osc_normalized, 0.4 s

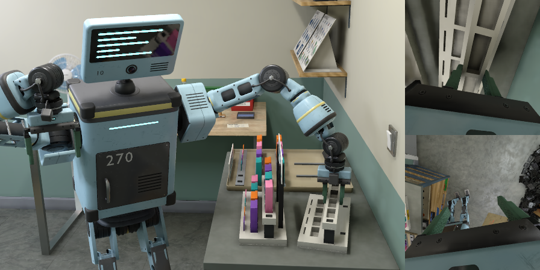R 381 -300 410, 0 -1 -100, 0 -100 1, 110. L 402 621 94, -1 1 -100, 67 74 0, 44. Base. Camera 1707 -473 833, -87 40 -28, 42 91 -3

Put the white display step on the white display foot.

[0.000, 0.000, 0.000, 0.000, 0.000, 0.000, -1.00, 0.006, -0.002, -0.055, 0.000, 0.000, 0.000, 0.39, -0.002, 0.001, 0.000]
